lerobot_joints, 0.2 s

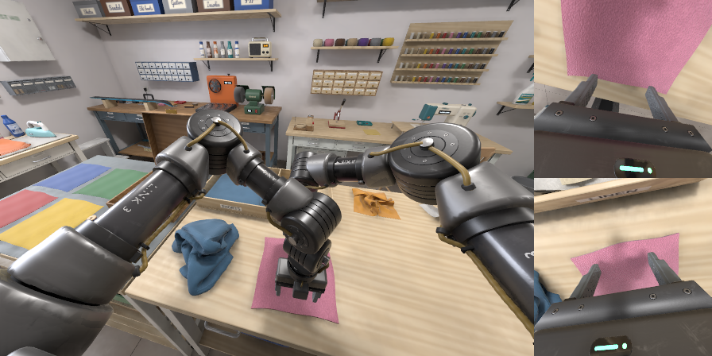R joints 106 -9 -126 74 -57 25 -9, 561 7 928, 0 0 -100, 8 -100 0, 83. L joints 105 -5 -109 117 -66 4 35, 363 -7 928, 0 1 -100, 7 -100 -1, 85. Torso joints 737. Base. Camera 135 20 1451, 80 19 -57, 23 -97 0
{"right_j1.pos": 106.2, "right_j2.pos": -9.2, "right_j3.pos": -125.8, "right_j4.pos": 73.8, "right_j5.pos": -56.8, "right_j6.pos": 25.5, "right_j7.pos": -9.1, "right_grip.pos": 76, "left_j1.pos": 104.5, "left_j2.pos": -5.4, "left_j3.pos": -108.8, "left_j4.pos": 116.9, "left_j5.pos": -65.9, "left_j6.pos": 4.4, "left_j7.pos": 34.8, "left_grip.pos": 77, "t1.pos": 737.2, "forward.pos": 0.0, "left.pos": 0.0, "turn_left.pos": 0.0}

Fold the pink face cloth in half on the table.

{"right_j1.pos": 101.4, "right_j2.pos": -9.3, "right_j3.pos": -125.6, "right_j4.pos": 71.6, "right_j5.pos": -57.3, "right_j6.pos": 21.8, "right_j7.pos": -10.6, "right_grip.pos": 76, "left_j1.pos": 100.2, "left_j2.pos": -6.1, "left_j3.pos": -112.1, "left_j4.pos": 115.0, "left_j5.pos": -64.9, "left_j6.pos": -0.1, "left_j7.pos": 33.3, "left_grip.pos": 77, "t1.pos": 736.9, "forward.pos": -0.1, "left.pos": 0.0, "turn_left.pos": 0.0}
